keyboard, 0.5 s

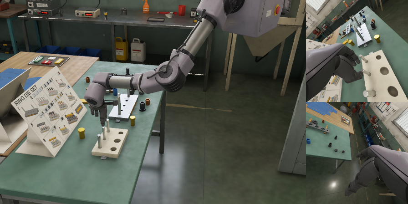R 345 492 1912, 0 100 0, -77 0 63, 96, tips 15 -12 123, 26 105 124, 5 106 125, -16 106 122, -40 102 103. L -218 746 1162, 0 100 0, 10 0 -100, 26, tips 15 -27 123, 22 -68 125, 5 -68 124, -11 -40 66, -27 -38 59. Base. Camera 869, 1 48 88, 100 -2 0

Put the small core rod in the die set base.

L> f18 x7 thumb -1 5 4 index 0 0 2 middle 0 1 2 ring 0 0 1 little 0 0 1
